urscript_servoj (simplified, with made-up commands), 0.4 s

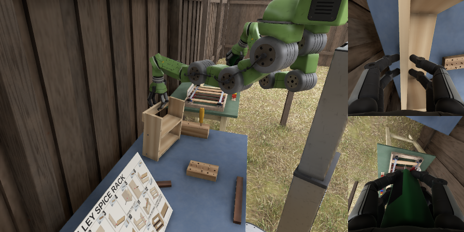R joints 25 -6 70 80 119 150 53, 526 -397 448, 46 -20 -87, 69 69 21, 17, tips 20 -16 145, 18 18 145, -18 18 146, -18 -18 145. L joints -8 48 27 19 38 -113 58, 684 111 258, 1 -2 -100, -97 -23 -1, 19, tips 18 15 146, 18 -20 147, -18 -20 146, -18 14 146. Torso joints 847. Base. Camera -171 979 790, 58 -69 -43, -75 -66 3
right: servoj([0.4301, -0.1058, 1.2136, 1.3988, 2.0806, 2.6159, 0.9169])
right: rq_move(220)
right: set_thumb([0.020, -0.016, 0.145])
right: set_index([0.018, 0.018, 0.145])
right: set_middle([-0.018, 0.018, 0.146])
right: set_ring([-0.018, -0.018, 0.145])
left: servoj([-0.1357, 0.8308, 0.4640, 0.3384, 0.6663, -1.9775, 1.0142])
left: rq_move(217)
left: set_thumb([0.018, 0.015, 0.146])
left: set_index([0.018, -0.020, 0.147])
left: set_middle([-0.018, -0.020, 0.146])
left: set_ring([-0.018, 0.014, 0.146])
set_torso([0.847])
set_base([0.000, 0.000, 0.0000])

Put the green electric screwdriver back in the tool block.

right: servoj([0.4306, -0.1080, 1.2181, 1.3974, 2.0784, 2.6192, 0.9138])
right: rq_move(250)
right: set_thumb([0.019, 0.012, 0.129])
right: set_index([0.018, -0.023, 0.120])
right: set_middle([-0.018, -0.024, 0.120])
right: set_ring([-0.018, 0.023, 0.120])
left: servoj([-0.1371, 0.8222, 0.4694, 0.3425, 0.6662, -1.9784, 1.0157])
left: rq_move(176)
left: set_thumb([0.018, 0.025, 0.146])
left: set_index([0.018, -0.030, 0.146])
left: set_middle([-0.018, -0.033, 0.146])
left: set_ring([-0.018, 0.024, 0.146])
set_base([0.000, 0.000, -0.0002])
